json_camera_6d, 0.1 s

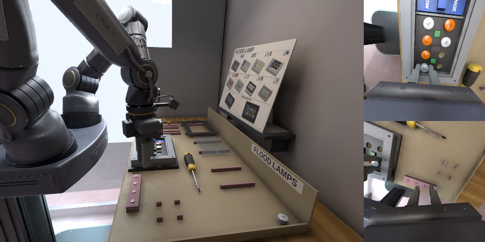R -101 103 487, -2 95 31, 56 26 -79, 25. L -125 115 667, -2 95 30, 99 -3 15, 21. Base. Camera 365, 2 -95 -30
{"right": {"position": [-0.101, 0.103, 0.487], "rotation": [0.831, -0.157, 0.533, 0.556, 0.264, -0.788], "gripper": 0.025}, "left": {"position": [-0.125, 0.115, 0.667], "rotation": [-0.153, -0.301, 0.941, 0.988, -0.027, 0.152], "gripper": 0.021}, "base": [0.000, 0.000, 0.000]}

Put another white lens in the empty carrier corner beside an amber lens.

{"right": {"position": [-0.101, 0.103, 0.487], "rotation": [0.831, -0.157, 0.534, 0.556, 0.263, -0.789], "gripper": 0.025}, "left": {"position": [-0.125, 0.119, 0.668], "rotation": [-0.152, -0.301, 0.941, 0.988, -0.027, 0.152], "gripper": 0.018}, "base": [0.000, 0.000, 0.000]}
